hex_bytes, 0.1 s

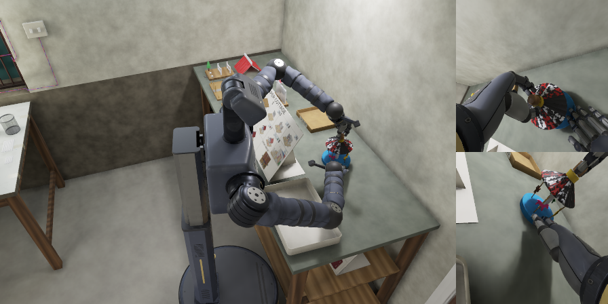R 456 1269 1160, 3 100 4, 49 -5 87, 29, tips 56 104 74, 26 143 97, 4 153 102, -18 145 98, -40 121 87. L 509 1107 1304, -1 100 1, -70 0 -71, 33, tips 15 -23 124, 23 -71 125, 6 -71 125, -10 -40 66, -22 -40 58. Base. Camera 1273, -2 68 74, 100 3 0

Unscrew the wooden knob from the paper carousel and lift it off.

8058017FD800800800DA38008008008008008008008008008008008008008008008008008007FE7FDA6AA7B800800800800800800800800800800800800800800800800800800
